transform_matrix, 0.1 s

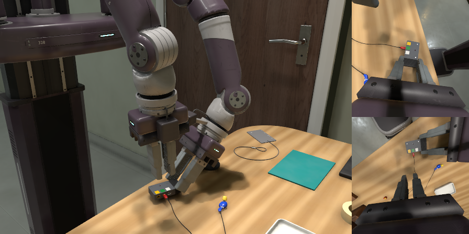R 483 -35 119, 1 7 -100, 26 96 7, 16. L 432 51 29, -17 -62 -77, -96 27 0, 35. Camera 875 -372 433, -67 64 -38, 69 73 0
right matrix: -0.966 0.259 0.009 0.483 0.259 0.964 0.067 -0.035 0.008 0.067 -0.998 0.119; gripper: 0.016
left matrix: -0.204 -0.964 -0.171 0.432 -0.742 0.266 -0.615 0.051 0.639 0.001 -0.770 0.029; gripper: 0.035

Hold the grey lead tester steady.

right matrix: -0.966 0.260 0.005 0.489 0.259 0.964 0.063 -0.045 0.012 0.062 -0.998 0.132
left matrix: -0.203 -0.964 -0.168 0.432 -0.743 0.264 -0.615 0.051 0.637 0.000 -0.771 0.024; gripper: 0.000
